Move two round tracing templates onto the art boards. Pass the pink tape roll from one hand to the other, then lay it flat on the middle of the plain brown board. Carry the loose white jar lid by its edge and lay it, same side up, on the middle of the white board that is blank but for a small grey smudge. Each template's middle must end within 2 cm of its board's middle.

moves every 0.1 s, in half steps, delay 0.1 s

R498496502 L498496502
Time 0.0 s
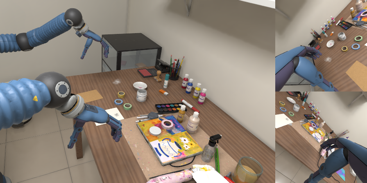C532 R478622367500600500590500543116t515473639i523611642m506611642r489611637e383555258 L452620525500600500410500457116t515527639i523389642m506389642r490388637e335624569

hold
Rr500488501
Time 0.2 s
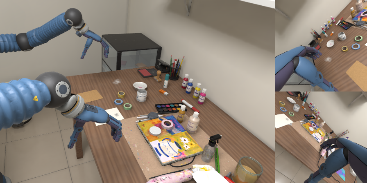C532 R479622367500600500590500543116t515473639i523611642m506611642r489611637e383555258 L452620525500600500410500457116t515527639i523389642m506389642r490388637e335624569

Rr499450491
Ri501500500r500428464
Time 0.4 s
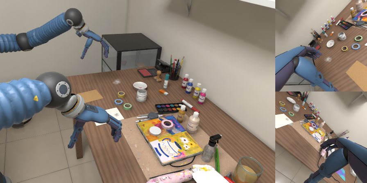C532 R479622367500600500590500543116t515473639i523611642m506611642r489608638e383555258 L452620525500600500410500457116t515527639i523389642m506389642r490388637e335624569

Rr502441437
Rr502474447
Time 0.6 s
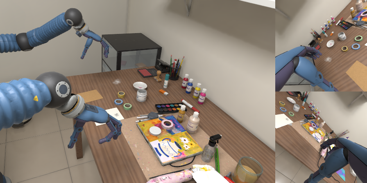C532 R479622367500600500590500543116t515473639i524611642m506611642r490545613e383555258 L452620525500600500410500457116t515527639i523389642m506389642r490388637e335624569

hold
Rr501500492
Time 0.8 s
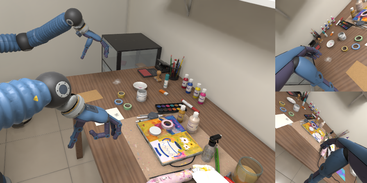C532 R479622367500600500590500543116t515473639i524611642m506611642r491532575e383555258 L452620525500600500410500457116t515527639i523389642m506389642r490388637e335624569

hold
R490500488501498496500t500503501i500496500m500496500
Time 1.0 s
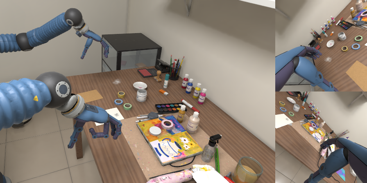C532 R479622367500600500590500543116t515473639i524611642m506611642r491532572e383555258 L452620525500600500410500457116t515527639i523389642m506389642r490388637e335624569

R479508472504496489500t500506502i500493500m500493500
R472514463507496485500t500509502i500491500m500490500
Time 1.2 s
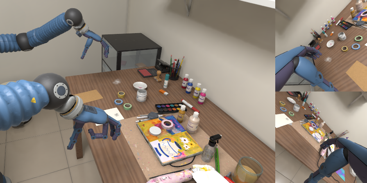C532 R478623366502600500590498543116t515474639i524608642m506609642r491531571e383557257 L452620525500600500410500457116t515527639i523389642m506389642r490388637e335624569

R474514463509494485500t500511502i500490500m500490500
R477514468507494485500t500510503i500490500m500490500
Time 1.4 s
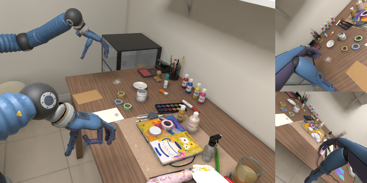C532 R475625362507600504589492545107t515480641i524602642m506602642r491531571e379567250 L452620525500600500410500457116t515527639i523389642m506389642r490388637e335624569

R477514470507494485500t500510502i500490500m500490500
R480516474507496485500t500511500i500490500m500489500 L498498502
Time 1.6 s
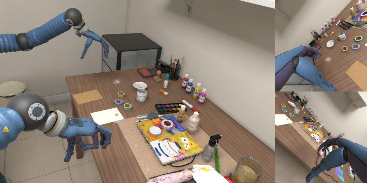C532 R474626358513599506587485546093t515487643i524595642m506595642r491531571e376580244 L452620525500600500410500457116t515527639i523389642m506389642r490388637e335624569

R486518477507496485500t500511499i500489500m500489500e488680488
R489518480507496485500i500489500m500489500e482670499
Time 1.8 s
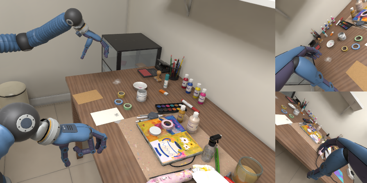C532 R472628356518598510586479547078t515495643i524588642m506588642r491531570e373600240 L452620525500600500410500457116t515527639i523389642m506389642r490388637e335624569

R490520478507496485500t500502500i500489500m500490500e478654510
R500518490507496483500t500503497i500490500m500490500e479612513
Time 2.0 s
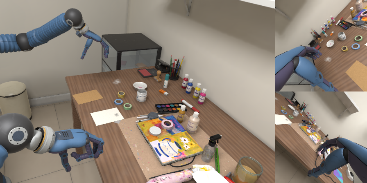C532 R472630354522597512584475548070t515497645i524582642m506583642r491531570e372620240 L452620525500600500410500457116t515527639i523389642m506389642r490388637e335624569

R526530515507498483500t500505499i500490500m500489500e498544510 L496500501
R547528535507500485500t500505500i500490500m500489500
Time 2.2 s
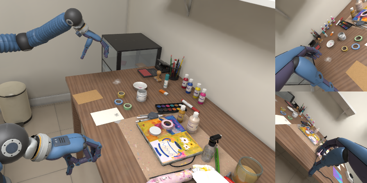C532 R473633353529594516581467548060t515499643i524574642m506574642r491531570e369634242 L452620525500600500410500457116t515527639i523389642m506389642r490388637e335624569

R540518536t500507501i500495500m500495500
R527506529t500509501i500495500m500495500
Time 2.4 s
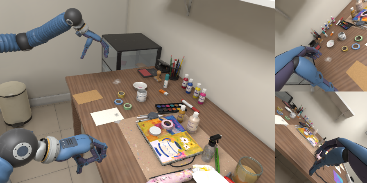C532 R479637357533593518580462547050t515502643i524567642m506567642r491531570e371633242 L452620525500600500410500457116t515527639i523389642m506389642r490388637e334624569

R522498524500502500500t500510501i500496500
R521498520502504500500t500511501
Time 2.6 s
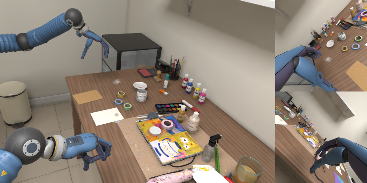C532 R482637360534593518580462547042t515508644i524565642m506565642r491531570e374626242 L452620525500600500410500457116t515527639i523389642m506389642r490388637e335624569

R521498520t500502500m500498499
R520502524500502500500t499500500m500499500e537584541
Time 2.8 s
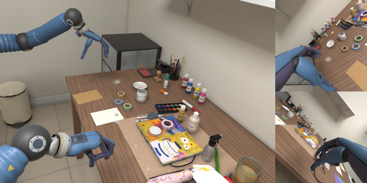C532 R484637362534593517580462546035t515513644i524563642m506564642r491531570e376623243 L452620525500600500410500457116t515527639i523389642m506389642r490388637e335624569

R529498534500504500500t500502500e554606564 L498496500
R539498545499504504500t500505500e569606583
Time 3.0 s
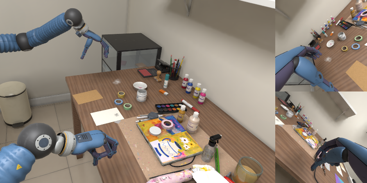C532 R487638365533593517581462545035t515513644i524563642m506563642r491531570e380630247 L452620525500600500410500457116t515527639i523389642m506389642r490388637e335624569

R547498555497504506500t500505500
R556494565497506506500t500507501i499496499m500497499
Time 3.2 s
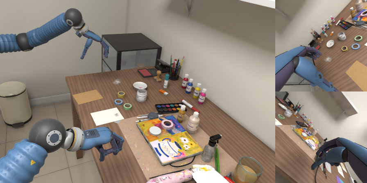C532 R492638370532593517582464544031t515517644i524563642m506563642r491531570e387641255 L452620525500600500410500457116t515527639i523389642m506389642r490388637e335624569

R566494577497508506500t500501500i500501500m500501500
R570494584496508509500i500501500m500501500
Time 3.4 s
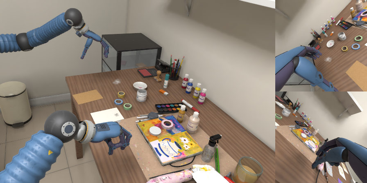C532 R498638377530594515584467542025t515521645i523561642m506561642r491531570e395648265 L452620525500600500410500457116t515527639i523389642m506389642r490388637e335624569

R572494586496508509500t500499499
R572494584496510509500
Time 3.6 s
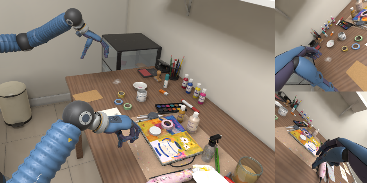C532 R506638386526596513587471540029t515519644i524563642m506563642r491531570e405652279 L452620525500600500410500457116t515527639i523389642m506389642r490388637e335624569

R572494584496510509500
R573496582496508509500t500499500
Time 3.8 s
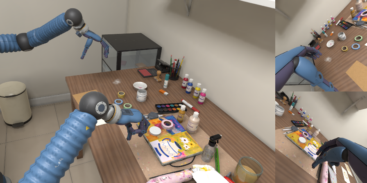C532 R513638394523597511589475538027t515521644i524563642m506563642r491531570e413654292 L452620525500600500410500457116t515527639i523389642m506389642r490388637e335624569

R573498582496508509500
R573502582496510509500
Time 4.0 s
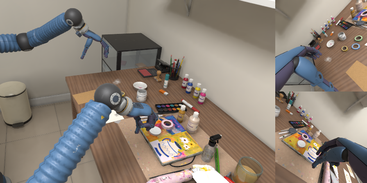C532 R521638403519598509591480536027t515521644i524563642m506563642r491531570e420653305 L452620525500600500410500457116t515527639i523389642m506389642r490388637e335624569

R573504582494510509500
R573508580494508509500e540466617
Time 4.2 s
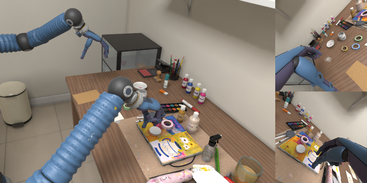C532 R529639412515599507593484533028t515520644i524563642m506563642r491531570e426651317 L452620525500600500410500457116t515527639i523389642m506389642r490388637e335624569

R573510580496508509500e536460618
R574516578496510509500e529460621
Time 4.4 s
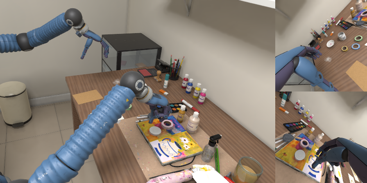C532 R536640421511599504594489531028t515520644i524563642m506563642r491531570e431647330 L452620525500600500410500457116t515527639i523389642m506389642r490388637e335624569

R572522578497510508500e524458626
R572530576497508508500e516452627
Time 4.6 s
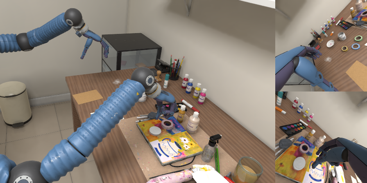C532 R544642429506600502596493528028t515520644i524563642m506563642r491531570e434642342 L452620525500600500410500457116t515527639i523389642m506389642r490388637e335624569

R570536573499508508500e511446630
R558546561499508506500e504452616
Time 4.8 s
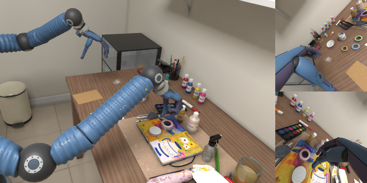C532 R550644435504600501596496526028t515520644i524563642m506563642r491531570e436636355 L452620525500600500410500457116t515527639i523389642m506389642r490388637e335624569

R545554546497506504500
R530546528 L498494500
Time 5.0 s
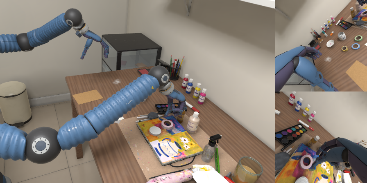C532 R557650444500600500597500523028t515520644i524563642m506563642r491531570e437631367 L452620525500600500410500457116t515527639i523389642m506389642r490388637e335624569

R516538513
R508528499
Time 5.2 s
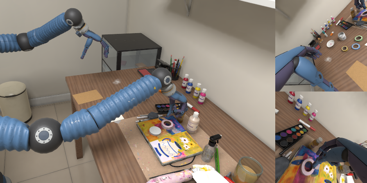C532 R560654447499600499597501522028t515520644i524563642m506563642r491531570e436627374 L452620525500600500410500457116t515527639i523389642m506389642r490388637e335624569

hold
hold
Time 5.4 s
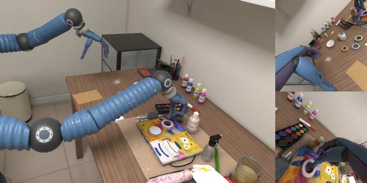C532 R561657447500600499597500522028t515520644i524563642m506563642r491531570e436628376 L452620525500600500410500457116t515527639i523389642m506389642r490388637e335624569

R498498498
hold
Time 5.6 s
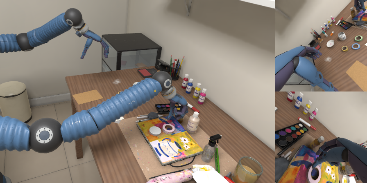C532 R561657447500600500597500522028t515520644i524563642m506563642r491531570e436628376 L452620525500600500410500457116t515527639i523389642m506389642r490388637e335624569

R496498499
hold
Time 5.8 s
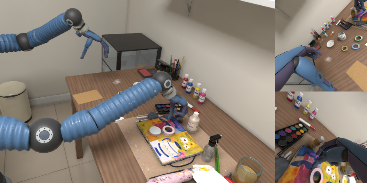C532 R561657447500600500597500522028t515520644i524563642m506563642r491531570e436628376 L452620525500600500410500457116t515527639i523389642m506389642r490388637e335624569

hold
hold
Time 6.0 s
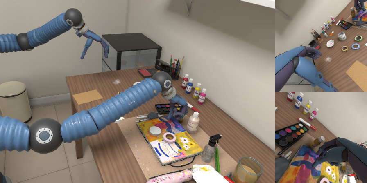C532 R561658447500600500598500522028t515520644i524563642m506563642r491531570e436629375 L452620525500600500410500457116t515527639i523389642m506389642r490388637e335624569

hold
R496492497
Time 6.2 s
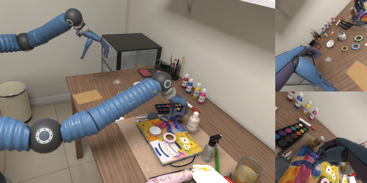C532 R561658447500600500598500522028t515520644i524563642m506563642r491531570e436629375 L452620525500600500410500457116t515527639i523389642m506389642r490388637e335624569

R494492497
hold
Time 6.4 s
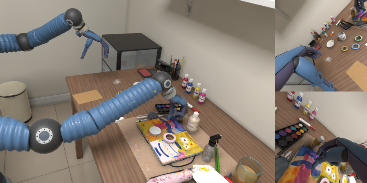C532 R561657447500600500598500522028t515520644i524563642m506563642r491531570e436629375 L452620525500600500410500457116t515527639i523389642m506389642r490388637e335624569

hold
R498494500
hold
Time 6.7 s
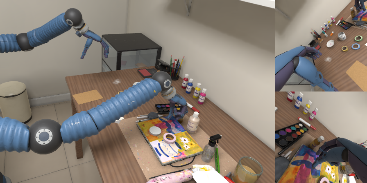C532 R560657447500600500598500522028t515520644i524563642m506563642r491531570e436629375 L452620525500600500410500457116t515527639i523389642m506389642r490388637e335624569

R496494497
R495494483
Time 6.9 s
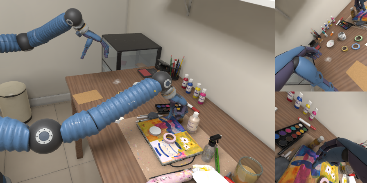C532 R561657447500600500598500522028t515520644i524563642m506563642r491531570e436629375 L452620525500600500410500457116t515527639i523389642m506389642r490388637e335624569

R496492465
R496492440
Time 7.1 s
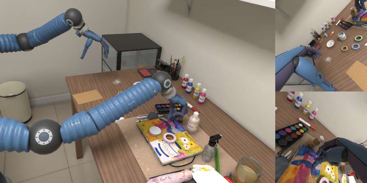C532 R560657446500600500598500522028t515520644i524563642m506563642r491531570e436629374 L452620525500600500410500457116t515527639i523389642m506389642r490388637e335624569

R498492422502500500500
R496496418
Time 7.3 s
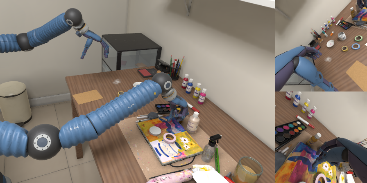C532 R560656440500600500598500522028t515520644i524563642m506563642r491531570e436631369 L452620525500600500410500457116t515527639i523389642m506389642r490388637e335624569

R496498428
R495502448 L498496500
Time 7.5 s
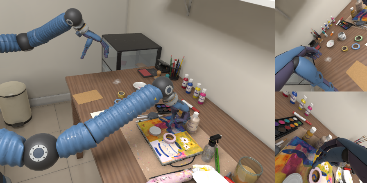C532 R560656434500600500598500522028t515520644i524563642m506563642r491531570e436634361 L452620525500600500410500457116t515527639i523389642m506389642r490388637e335624569

R496500465
R497498481
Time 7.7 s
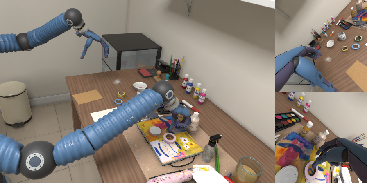C532 R560657427500600500597500522028t515520644i524563642m506563642r491531570e436636356 L452620525500600500410500457116t515527639i523389642m506389642r490388637e335624569

hold
hold
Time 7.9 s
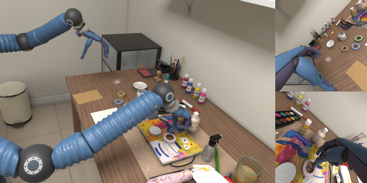C532 R560657424500600501597500522028t515520644i524563642m506563642r491531570e436637355 L452620525500600500410500457116t515527639i523389642m506389642r490388637e335624569

R496496499
hold
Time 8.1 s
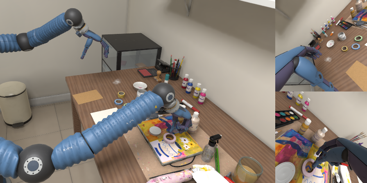C532 R560657423500600501598500522028t515520644i524563642m506563642r491531570e436637354 L452620525500600500410500457116t515527639i523389642m506389642r490388637e335624569

hold
hold
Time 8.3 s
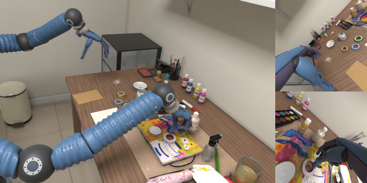C532 R560657423500600500598500522028t515520644i524563642m506563642r491531570e436637354 L452620525500600500410500457116t515527639i523389642m506389642r490388637e335624569

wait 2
R497494504
hold
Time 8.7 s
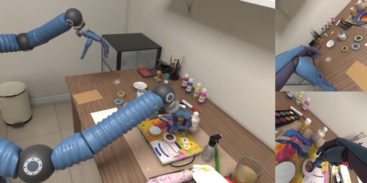C532 R560657423500600500598500522028t515520644i524563642m506563642r491531570e436637354 L452620525500600500410500457116t515527639i523389642m506389642r490388637e335624569

R497496504
hold
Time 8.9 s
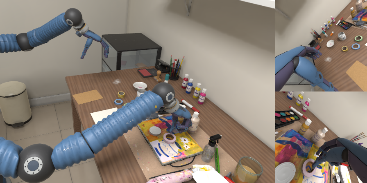C532 R560657423500600500598500522028t515520644i524563642m506563642r491531570e436637355 L452620525500600500410500457116t515527639i523389642m506389642r490388637e335624569

hold
hold
R496510497
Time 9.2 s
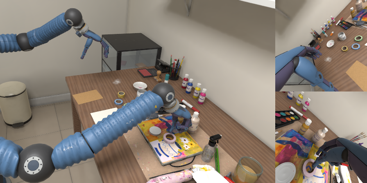C532 R560657424500600500598500522028t515520644i524563642m506563642r491531570e436637355 L452620525500600500410500457116t515527639i523389642m506389642r490388637e335624569

R496526497
R498534498
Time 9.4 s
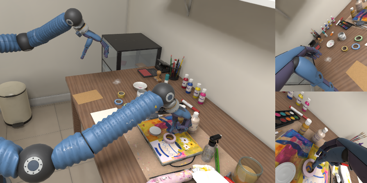C532 R560658423500600500598500522028t515520644i524563642m506563642r491531570e436638355 L452620525500600500410500457116t515527639i523389642m506389642r490388637e335624569

R498530500
R496522499e501506508
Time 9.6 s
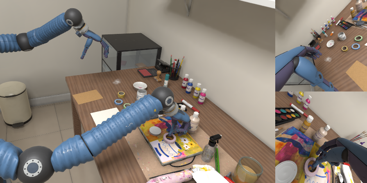C532 R560661423500600500598500522028t515520644i524563642m506563642r491531570e435640354 L452620525500600500410500457116t515527639i523389642m506389642r490388637e335624569

R496514499e501502508
R498504500e502496511
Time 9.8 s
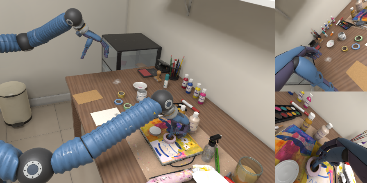C532 R560666423500600500598500522028t515520644i524563642m506563642r491531570e435641354 L452620525500600500410500457116t515527639i523389642m506389642r490388637e335624569

R498498500500500500500
hold
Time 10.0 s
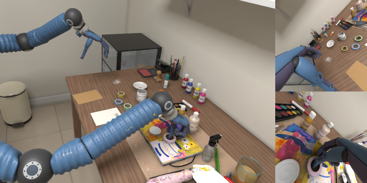C532 R560667423500600500598500522028t515520644i524563642m506563642r491531570e435641353 L452620525500600500410500457116t515527639i523389642m506389642r490388637e335624569

Rt500502500i500499500m500499500
Rt500505500i500495500m500495500
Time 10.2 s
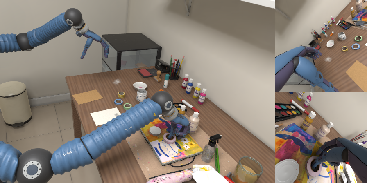C532 R560666423500600500598500522028t515520644i524563642m506563642r491531570e435641353 L452620525500600500410500457116t515527639i523389642m506389642r490388637e335624569

R496496501t500505500
Rt500505500i500495500m500495500
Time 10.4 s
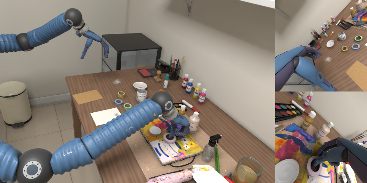C532 R560666423500600500598500522024t515522644i524561642m506561642r491531570e435641353 L452620525500600500410500457116t515527639i523389642m506389642r490388637e335624569

Rt500505500i500495500m500495500
Rt500505500i500495500m500495500
